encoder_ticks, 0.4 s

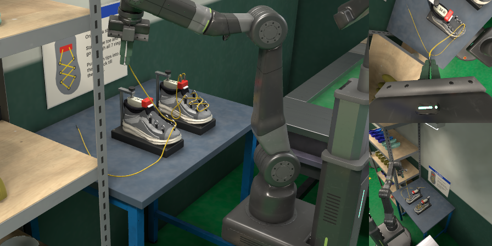R joints -45 17 49 -7 107 93, 443 256 346, 17 0 -98, -76 -64 -13, 4. Torso joints 302. Base. Camera -530 1361 859, 51 -74 -44, -82 -58 3
1532,2240,2607,1963,3264,3105,4,302,0,0,2048

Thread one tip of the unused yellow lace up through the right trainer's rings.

1501,2237,2792,1974,3091,2892,0,302,0,0,2048
